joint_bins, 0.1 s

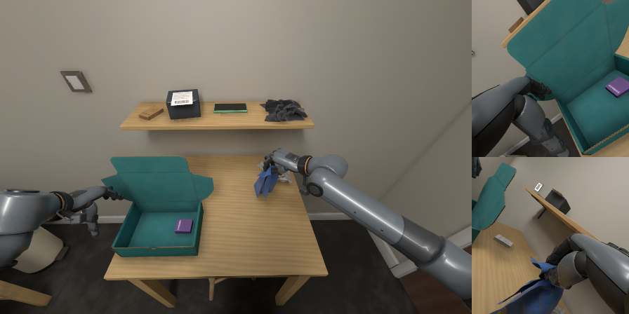R joints 19 56 -32 117 56 -31 0, 595 -126 979, 34 31 -89, 62 64 46, 0, tips 16 43 122, 24 56 125, 6 57 125, -13 51 121. L joints 22 128 -67 137 14 -14 96, 417 391 975, 0 0 -100, -100 0 0, 96, tips 16 13 122, 29 -106 123, 6 -107 125, -18 -107 121. Torso joints 699. Base. Head 0 42. Camera 134 0 1461, 74 0 -67, 0 -100 0

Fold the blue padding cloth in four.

127 131 132 132 133 132 127 1 127 127 129 128 130 128 128 128 128 128 128 128 128 128 128 128 128 128 128 255 128 128 128 128 128 128 128 128 128 128 128 128 128 128 128 128 128 128
